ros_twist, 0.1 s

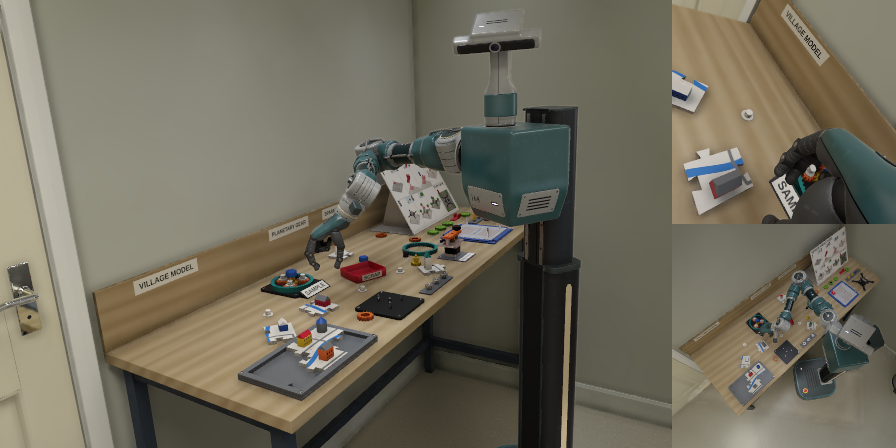R 422 -244 106, 2 0 -100, 91 -41 2, 38, tips 15 20 124, 23 74 125, 6 74 125, -10 40 66, -21 39 60. Base. Camera 876 1110 582, -33 -91 -25, -93 35 -7

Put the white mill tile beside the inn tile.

twist: {linear: {x: -0.110, y: -0.252, z: 0.000}, angular: {x: 0.03, y: -0.03, z: 0.17}}
gripper: {position: 0.038}
thumb: {thumb_x: 0.000, thumb_y: 0.000, thumb_z: 0.000}
index: {index_x: 0.000, index_y: 0.000, index_z: 0.000}
middle: {middle_x: 0.000, middle_y: 0.000, middle_z: 0.000}
ring: {ring_x: 0.000, ring_y: 0.000, ring_z: 0.000}
little: {little_x: 0.000, little_y: 0.000, little_z: 0.000}
cmd_vel: {linear: {x: 0.000, y: 0.000}, angular: {z: 0.00}}
